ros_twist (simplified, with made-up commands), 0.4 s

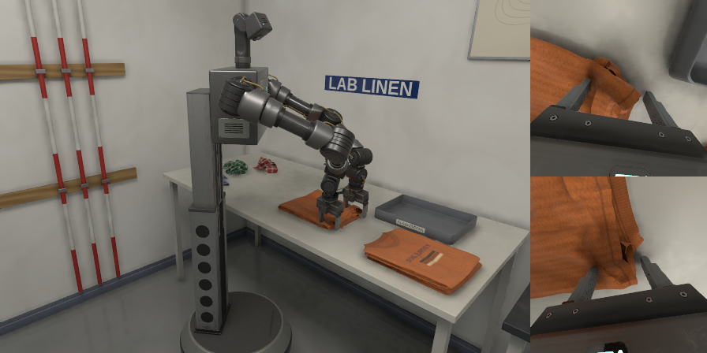R 428 -3 23, 5 19 -98, 76 -64 -9, 76. L 557 147 23, 8 20 -98, 76 -64 -7, 92. Base. Camera 316 -1484 736, -11 94 -32, 99 12 1

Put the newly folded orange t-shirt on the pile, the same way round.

right_twist: {linear: {x: 0.000, y: 0.001, z: -0.010}, angular: {x: 0.00, y: 0.00, z: 0.00}}
right_gripper: {position: 0.076}
left_twist: {linear: {x: 0.001, y: 0.000, z: -0.011}, angular: {x: 0.00, y: 0.00, z: 0.00}}
left_gripper: {position: 0.092}
cmd_vel: {linear: {x: 0.000, y: 0.000}, angular: {z: 0.000}}
